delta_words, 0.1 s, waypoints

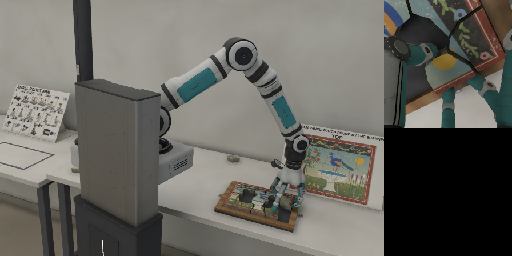R 415 711 1210, -1 100 -1, 93 0 -38, 53, tips 0 -34 147, 103 -33 138, 20 29 146, -19 28 147, -111 -35 130. Base. Camera 746, 2 33 94, 100 -5 0

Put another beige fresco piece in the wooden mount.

R right 0 tipaway 0 open 4t500498500i502500499m501501500r499501500l500500500 B500500500
